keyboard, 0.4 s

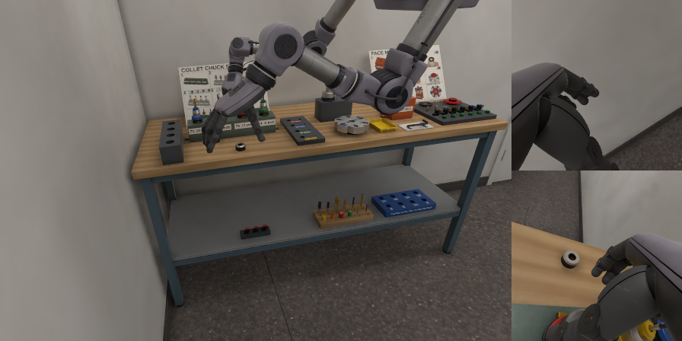R -97 398 1268, 3 100 1, -26 2 -96, 75, tips 38 -2 122, 24 89 125, 5 88 125, -11 40 66, -27 38 59. L -59 274 626, 0 100 0, 99 0 17, 96, tips 15 12 123, 26 -105 124, 5 -106 125, -16 -106 122, -40 -102 103. Base. Camera 1357, -2 49 87, 100 5 0

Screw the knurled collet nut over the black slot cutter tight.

R> d29 r3 w36 x18 thumb -9 5 -1 B 1 0 0.1
